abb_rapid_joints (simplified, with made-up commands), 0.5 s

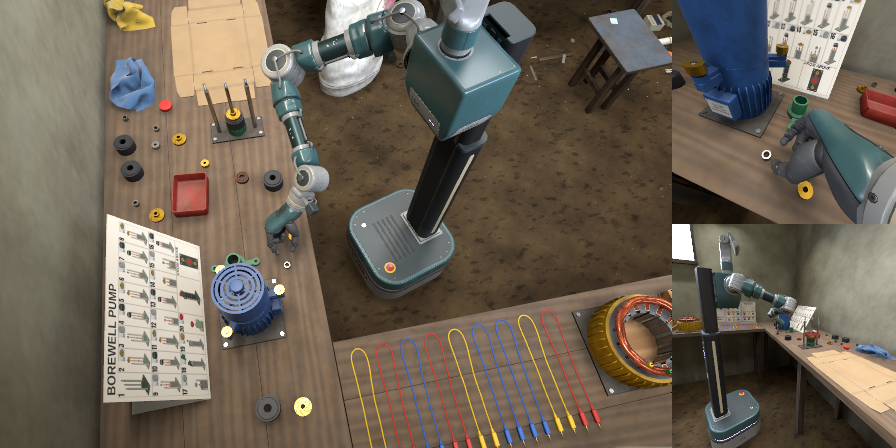R joints 67 26 -99 102 19 -60 124, 547 84 856, 12 49 -87, 97 -26 -1, 14, tips 15 27 125, 15 67 125, 6 43 75, -10 40 66, -22 39 60. Torso joints 726. Base. Camera 678 564 2036, -22 -37 -90, -88 47 3
MoveAbsJ [67.0,26.2,-98.8,102.2,18.6,-60.5,123.7], v10, fine, tool0;
g_MoveTo 13.7;
Set_thumb [15.1,26.5,124.7];
Set_index [15.1,67.0,125.0];
Set_middle [6.2,43.4,74.6];
Set_ring [-9.7,40.3,66.3];
Set_little [-21.5,38.8,59.9];
Set_torso [725.8];
Set_base [0.0,0.0,0.0];

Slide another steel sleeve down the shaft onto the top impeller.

MoveAbsJ [66.5,25.7,-98.7,101.4,18.2,-60.3,123.8], v10, fine, tool0;
g_MoveTo 14.4;
Set_thumb [15.2,26.3,124.8];
Set_index [14.8,67.3,125.0];
Set_middle [6.3,43.6,73.9];
Set_ring [-9.7,39.6,65.8];
Set_little [-20.8,39.5,59.5];
Set_base [0.0,-0.1,0.0];
